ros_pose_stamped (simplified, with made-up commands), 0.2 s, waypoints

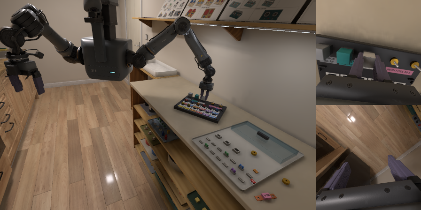R 566 -113 279, 0 0 -100, 0 100 0, 94. L -27 731 58, 0 0 -100, 44 90 0, 27. Base. Camera 1123 502 572, -88 -9 -47, -13 99 5
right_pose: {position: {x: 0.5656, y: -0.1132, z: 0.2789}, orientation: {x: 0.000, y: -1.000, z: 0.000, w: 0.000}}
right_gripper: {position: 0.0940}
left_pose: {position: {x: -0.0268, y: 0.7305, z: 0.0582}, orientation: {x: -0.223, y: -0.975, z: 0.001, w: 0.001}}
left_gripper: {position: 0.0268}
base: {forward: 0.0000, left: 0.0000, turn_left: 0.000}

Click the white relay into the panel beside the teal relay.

right_pose: {position: {x: 0.5656, y: -0.1131, z: 0.2794}, orientation: {x: 0.000, y: -1.000, z: 0.000, w: 0.000}}
left_pose: {position: {x: -0.0275, y: 0.7312, z: 0.0582}, orientation: {x: -0.223, y: -0.975, z: 0.001, w: 0.001}}
left_gripper: {position: 0.0438}
base: {forward: 0.0000, left: -0.0001, turn_left: 0.000}
